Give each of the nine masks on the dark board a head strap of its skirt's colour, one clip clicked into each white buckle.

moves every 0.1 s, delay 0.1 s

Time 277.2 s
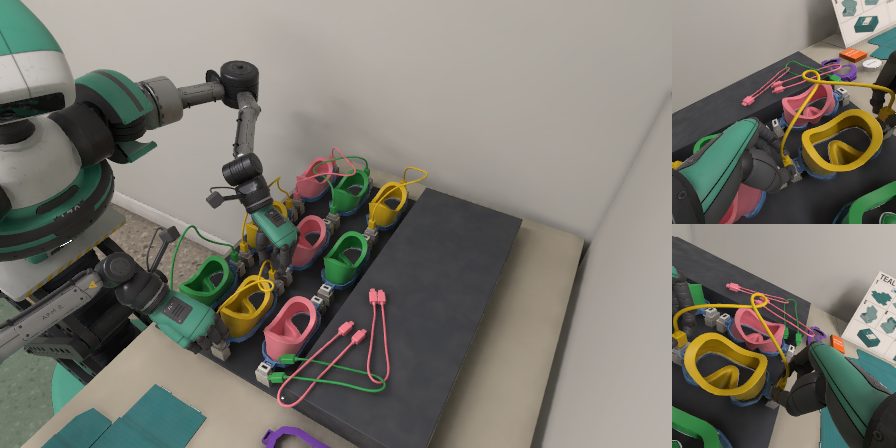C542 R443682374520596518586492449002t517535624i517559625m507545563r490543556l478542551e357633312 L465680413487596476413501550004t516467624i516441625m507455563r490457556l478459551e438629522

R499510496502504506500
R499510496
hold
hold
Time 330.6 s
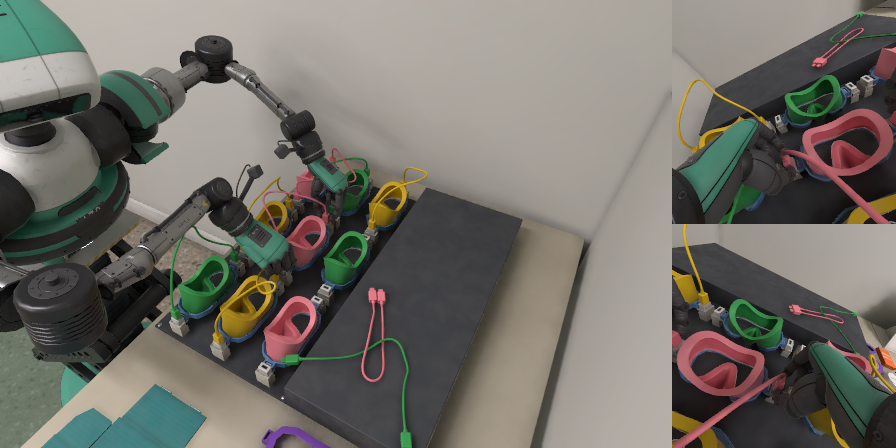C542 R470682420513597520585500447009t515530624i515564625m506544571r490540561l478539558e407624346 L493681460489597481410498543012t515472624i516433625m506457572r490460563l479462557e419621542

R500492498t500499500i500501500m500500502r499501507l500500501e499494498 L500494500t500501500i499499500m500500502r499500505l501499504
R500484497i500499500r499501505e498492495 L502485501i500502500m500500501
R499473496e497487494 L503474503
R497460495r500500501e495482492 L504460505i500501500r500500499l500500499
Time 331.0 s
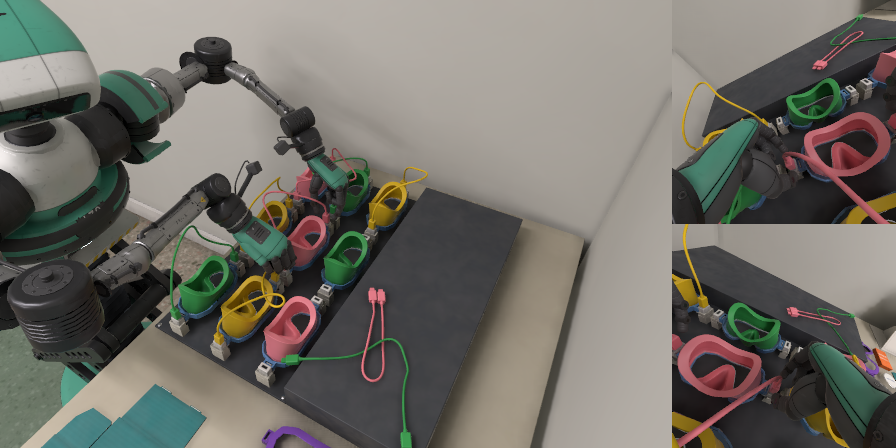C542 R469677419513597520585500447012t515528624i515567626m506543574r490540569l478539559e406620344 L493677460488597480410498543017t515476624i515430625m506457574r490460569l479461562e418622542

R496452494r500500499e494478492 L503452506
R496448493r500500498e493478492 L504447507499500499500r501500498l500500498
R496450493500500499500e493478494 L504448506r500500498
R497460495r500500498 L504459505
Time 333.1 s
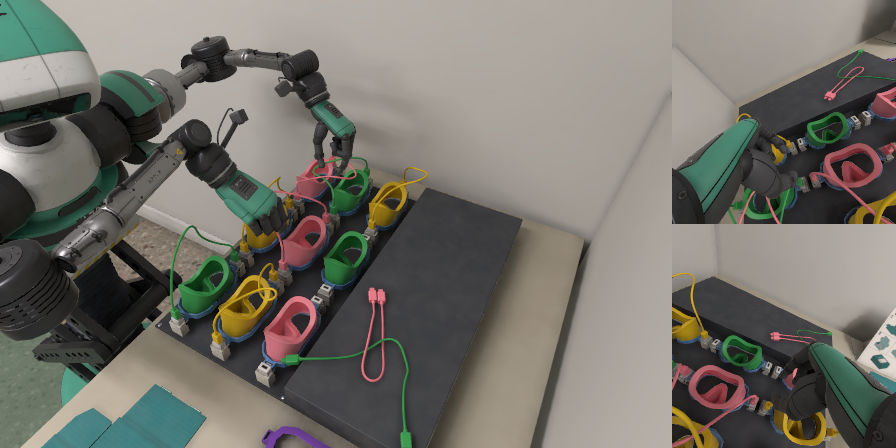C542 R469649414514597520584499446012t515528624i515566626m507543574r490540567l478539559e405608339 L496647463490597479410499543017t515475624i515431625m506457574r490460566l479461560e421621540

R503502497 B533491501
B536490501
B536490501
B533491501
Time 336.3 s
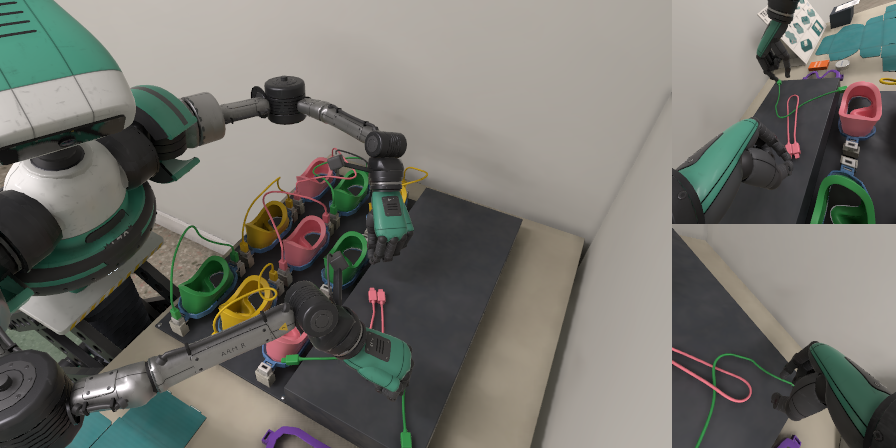C542 R520668339501600503599500488012t515528624i515566626m507543574r490540567l478539559e415621310 L517666406483599497479499598000t515460623i517446624m506456570r490460562l479461556e470629496

R521518462495492499500 L501510475499516499500t501492498i501508498
R515515474497494499500 L500506483499511499500t502483494i503516493m500500498r500499498l500499498
R510510484498496499500 L500505489500507499500t503479491i504520490m500500497r500500497l500499498
R504506493 Lt499505502i497495502m500500506r500500502l500501502
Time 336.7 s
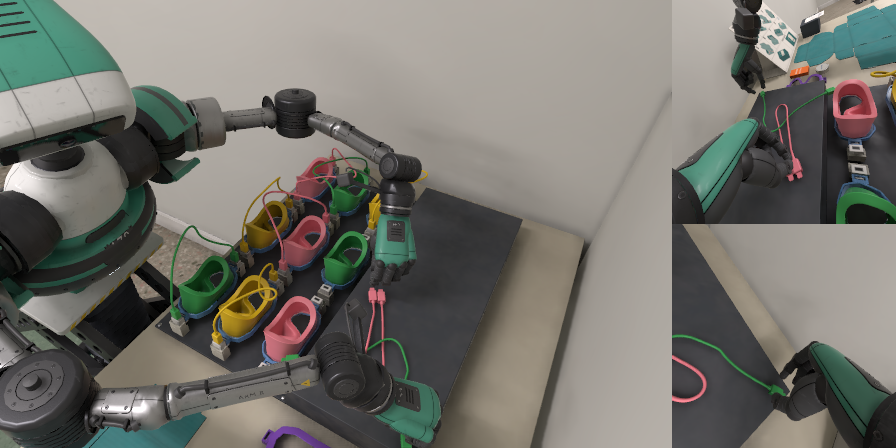C542 R527674327501600499600499498012t515528624i515566626m507543574r490540567l478539559e418626314 L517669398484599499496500600000t516457622i520449624m506456567r490459560l478459554e475630487

R501501498 L500500499500501500500i496494502m500500506r500501503l500501503
Lt500506502i499494502m500500503
Lm500500502r500500502l500500502
Li500499500m500500502r500500502
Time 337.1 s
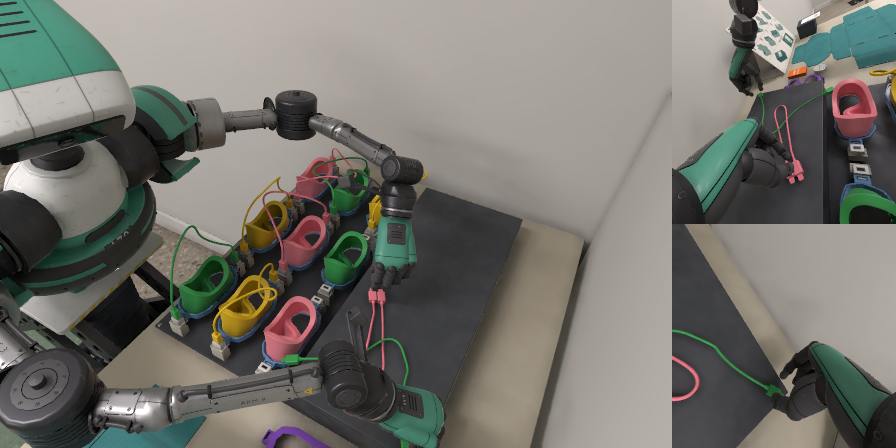C542 R527675327501600498600499498012t515528624i515566626m507543574r490540567l478539559e418626314 L517669398484599499498500600000t515463625i516443626m506456572r490460563l478460557e475630486

Lm500500502r500500502l501500502
Lm500500501r500500502
R500498500 Lt500499500i499501500r500500502
Ll500501501
Li500501500
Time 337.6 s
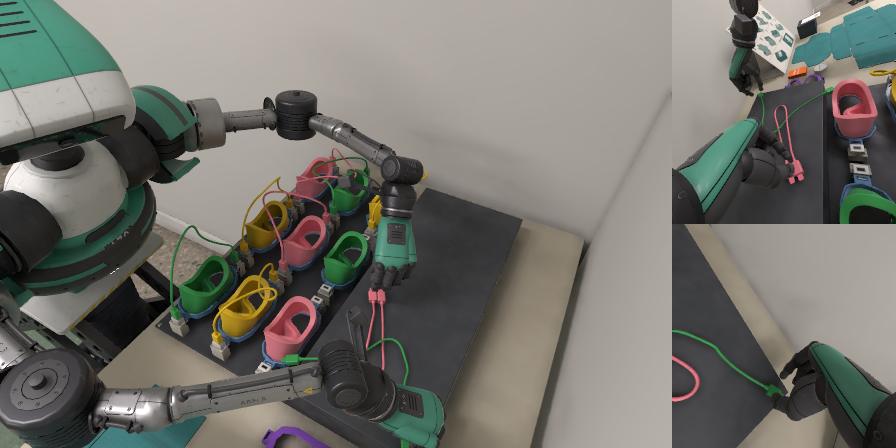C542 R527674327501600498600499498012t515528624i515566626m507543574r490540567l478539559e418626314 L517669398484599499497500600000t515463625i516443626m506456574r490460566l479460559e475630486

hold
hold
R498503500 L499503500
R497507500499499501500 L499507500
R497511499 L499512499
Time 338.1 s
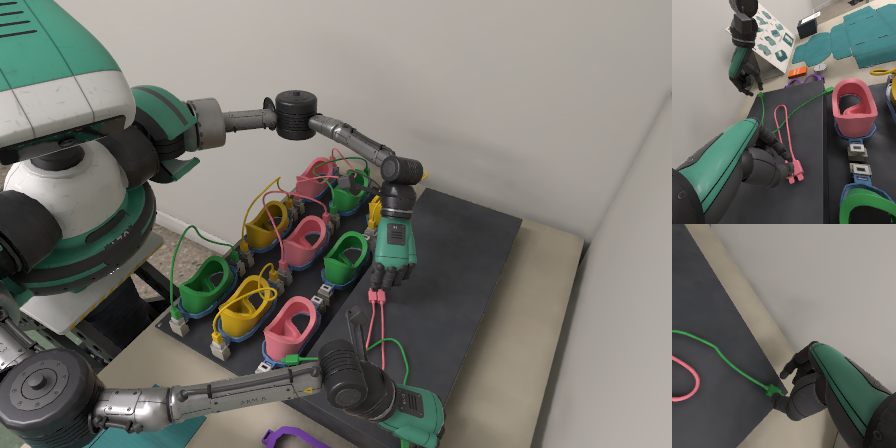C542 R526675327501600498600499499012t515528624i515566626m507543574r490540567l478539559e418627314 L517671398484599499497500600000t515462625i516443626m506457574r490460566l478461560e475631486

R498512499 L499514499
R499512499 L499514499
R500509500 L499511500
R500505500 L499508500
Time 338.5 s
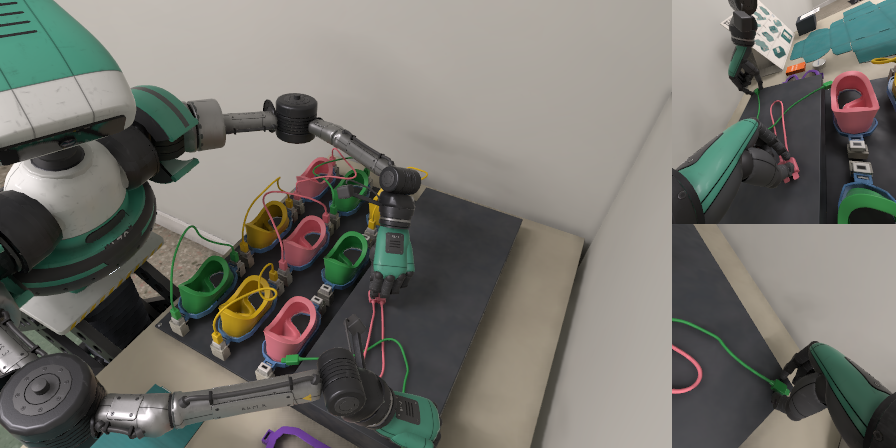C542 R526680326500600497600500499012t515528624i515566626m507543574r490540567l478539559e418629314 L517676397484599499497500600000t515462625i516443626m506457574r490460566l478461560e475633486

L499506500
R499503500
R500503500500500501500 Lt501501500
hold
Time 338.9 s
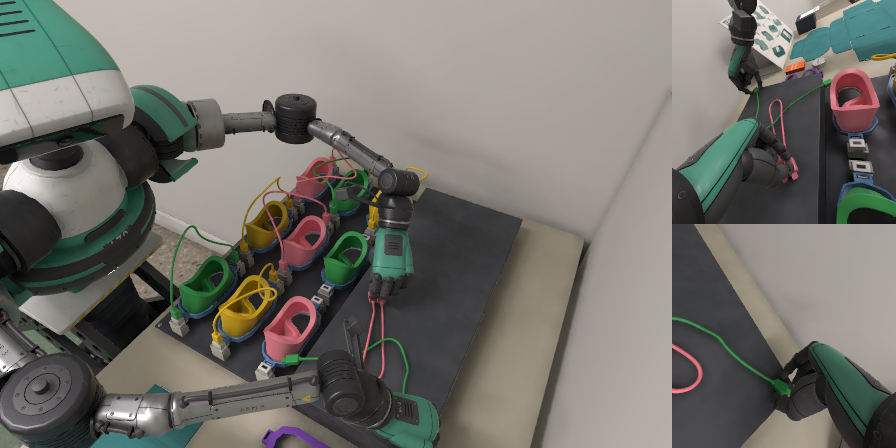C542 R526680326501600497600499499012t515528624i515566626m507543574r490540567l478539559e418629314 L517676397485599499497500600000t514462624i516443626m506457574r490460566l478461560e475633486

Ri500499499
hold
Rt500504500i500495500
Ri500497500
Ri500496500 Lt501502501
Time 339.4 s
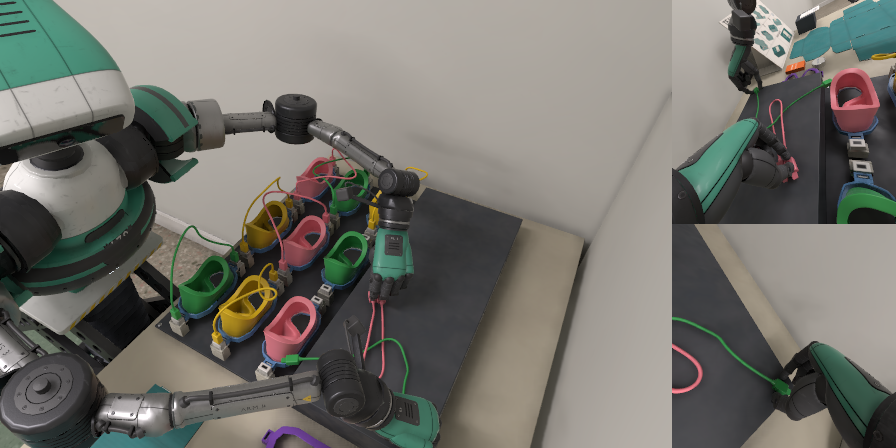C542 R526680327501600497600499499009t515530624i515565626m507544574r490540567l478539559e418629314 L517676397485599499497500600000t515462624i516443626m506457574r490460566l478461560e475633486

Rt500504500i501494500
Ri501495500
Rt500503500i501494500
Rt500499500i500496499
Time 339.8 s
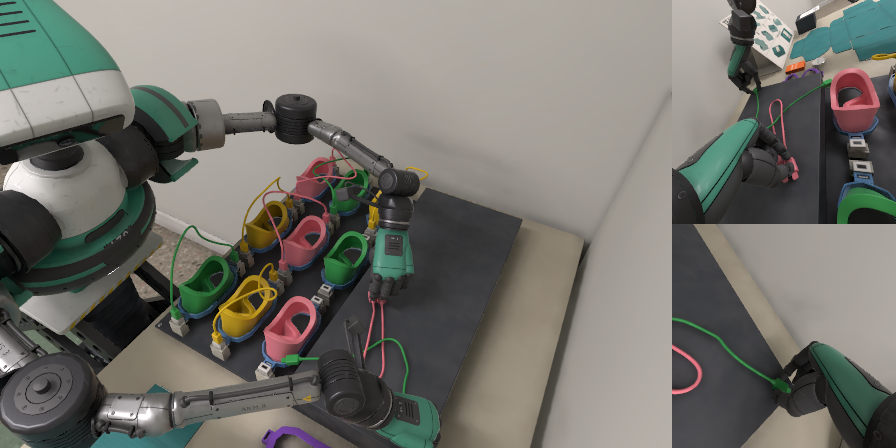C542 R526680326501600497600499499005t515533624i515562626m507544574r490540567l478539559e418629314 L517676397485599499497500600000t515462624i516443626m506457574r490460566l478461560e475633486

Rt501507498i502490497m500500499r500500498 Lt501502500
Rt502516494i503482493m500500497r500500497l501501497
Rt503523491i504478491
R500500500m500500497r500500497
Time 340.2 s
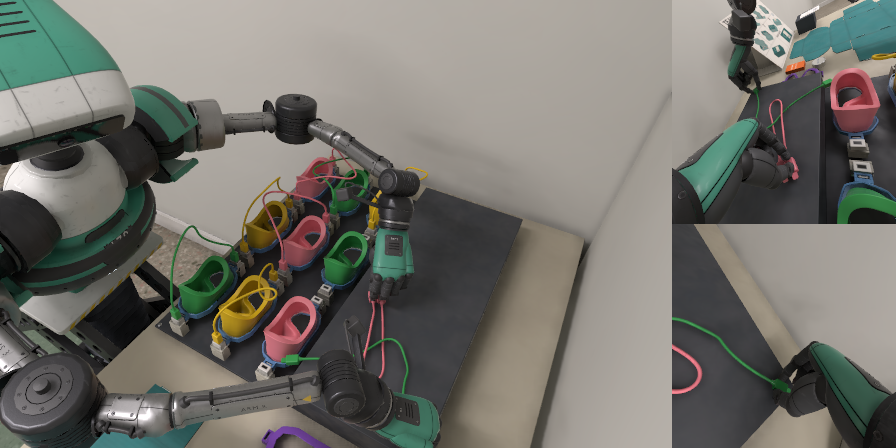C542 R526680326501600497600499499002t515534624i516559625m507544572r490540564l479540557e418629314 L517677397485599499497500600000t515463624i516443626m506457574r490460566l478461560e475633486

R500496500t502521492m500500497r500500497l501500498 Lt501502501
R500488500m500500497l500500498e500491499
R500479500m500500497r500500497l500500498e500487499
R500476500
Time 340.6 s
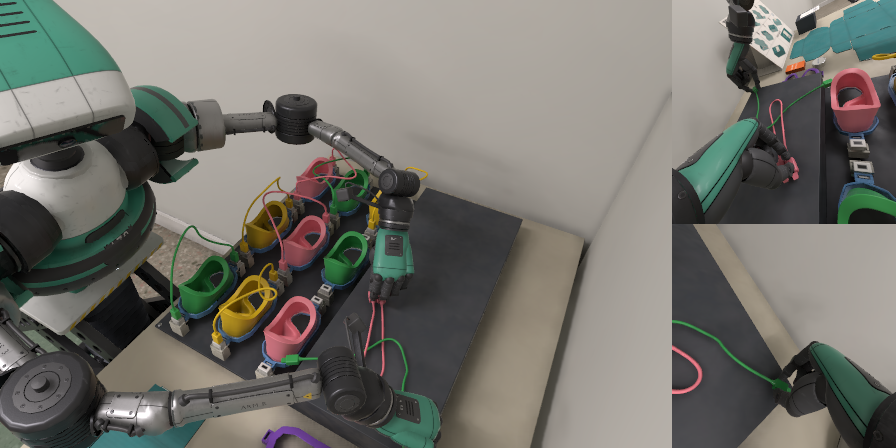C542 R526676326500600497600500499002t515534624i516559625m507544569r490540561l479540555e418626314 L517676397485599499497500600000t515463624i516443626m506457574r490460566l478461560e475633486

R500481500m500500497r500501497l500501498
R500489500
hold
Rt503521492m500500497r500501498l500501498
